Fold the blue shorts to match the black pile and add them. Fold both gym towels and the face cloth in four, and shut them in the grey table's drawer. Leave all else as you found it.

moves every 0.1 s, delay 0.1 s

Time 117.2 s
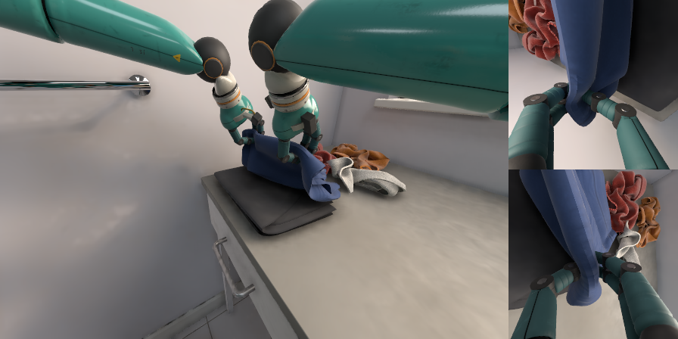C526 R527536341534580548578447533003t500483645i512503646m488503647e562498263 L498538373531581550434556450000t500492641i512476646m488476646e417472307 E520526

R489512493503500501500 L486515494502502501500
R489512492503500500500 L486514493502501501500
R488511492503500500500 L486514493501501502500
R488511492502500501500 L486514494501501502500
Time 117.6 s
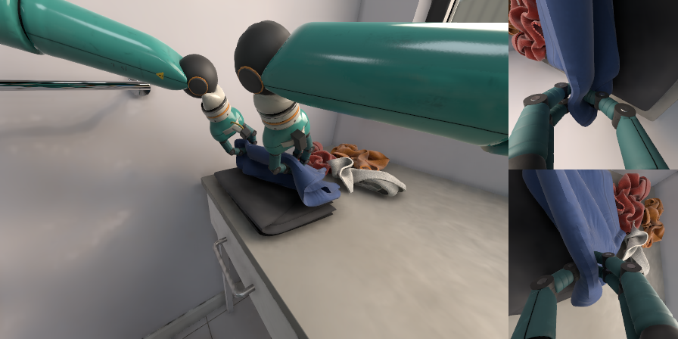C526 R522541338533578552579446530003t500483645i512503646m488503647e561502261 L492544369531580551432556453000t500493642i512477645m488477646e412474306 E520526

R488511493502499500500 L485514494501501501500
R487512492 L485514493501501501500
R487511492501500500500 L485514494501500502500
R488510493501500500500 L487513495
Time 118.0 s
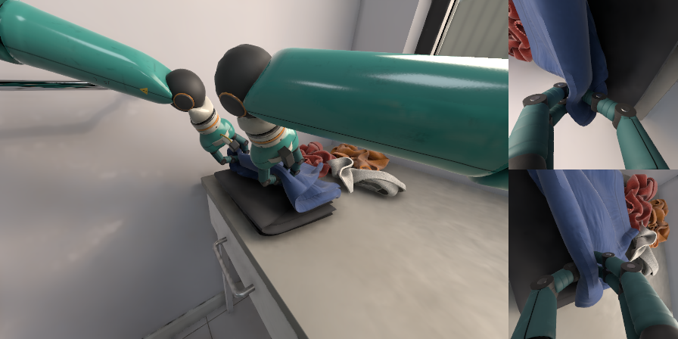C526 R516546335533577554578445530003t500483645i512503646m488503647e559506260 L486550366531580552430556455000t500492641i512476645m488476646e407476304 E520526

R490509494 L488511496501500501500
R493507495e499502500 L491509497
R495504496 L493506498
R498502498 L496504500500499501500
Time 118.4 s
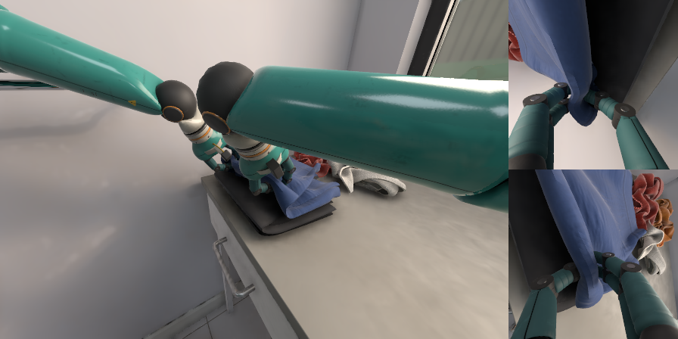C526 R512549332533577555578445530003t500483645i512503646m488503647e556508259 L483554364530580552429556456000t500493642i512476645m488477646e403478302 E520526

hold
hold
hold
R499500499502501501500 L497501501
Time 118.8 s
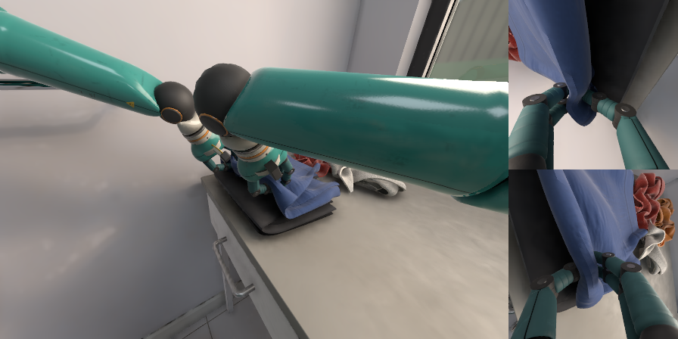C526 R512549332533577555578445530003t500483645i512503646m488503647e556508259 L482554364530580553429556456000t500492641i512475645m488476646e403478302 E520526

R497500498504502502500 L496500500499500501500
R494500496505503503500 L496499499
R493500495506504503500 L496497499498499500500
R494500495506504503500 L496498499
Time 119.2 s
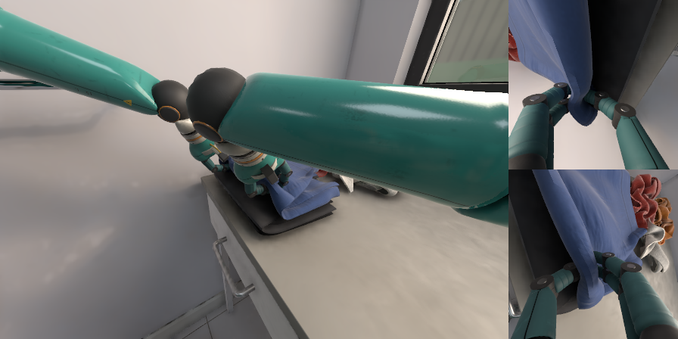C526 R510549331533574558581446524003t500483645i512503646m488503647e555509259 L481554363530580552429555456000t500493642i512476645m488476646e402477302 E520526

R496500497505503502500 L497498500
R498500498502502501500
R499500499501501501500 L498500501500500501500
hold
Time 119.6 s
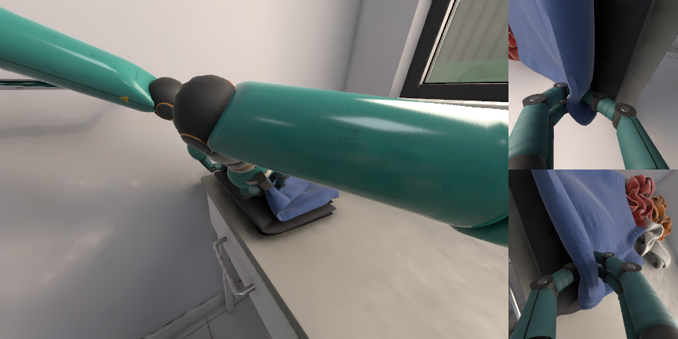C526 R508549330533572561583447518003t500483645i512503646m488503647e554511258 L480553363530581551429555455000t500492641i512476645m488476646e401477301 E520526

L499500501
hold
Rt500532482i500478486 Li500519494
R500499500t500521490i500490493m500489493 L499499502t500492492i500512496m500514495
R500498500t500498498i500515500m500514499 Lt500520503i500497500m500498499
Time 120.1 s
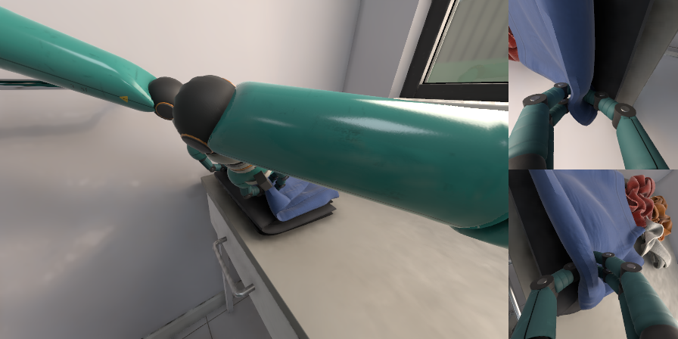C526 R508549330533572561583447518003t500483645i512503646m488503647e554512258 L480553363530581551429554455000t500493641i512476645m488476646e401476301 E520526

R500498500t500480500i500531501m500530500 L499498502t500539504i500487502m500487501
Rt500476501i500531501m500529501 L500497501t500544504i500484502m500484501
R500499500t500475501i500528500m500530500 L501497500t500536501i500485501
R500498500t500483499i500514499m500514499 L501497500t500517500i500494500m500494500
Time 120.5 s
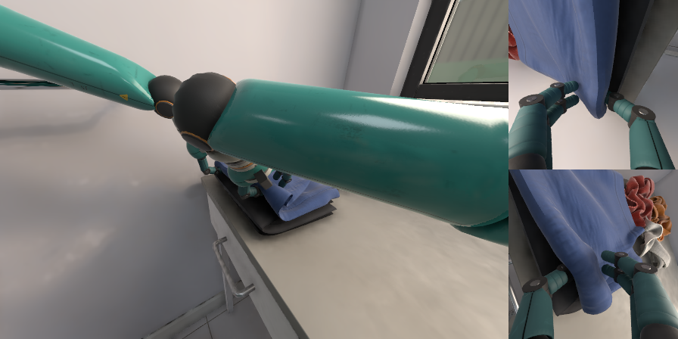C526 R509549330533572561583447517039t500469645i512525647m488525647e555511258 L480552363529581551429554455039t500524646i512468647m488468646e401476301 E520526

R500498500i500506500m500506500 L500499500499500500500t500508500
Rt500497499i500501500 L500498500t500501500
R500499500t500505500m500499500 L500497500t500499500i500501500
R500498500t500507501 L500497500
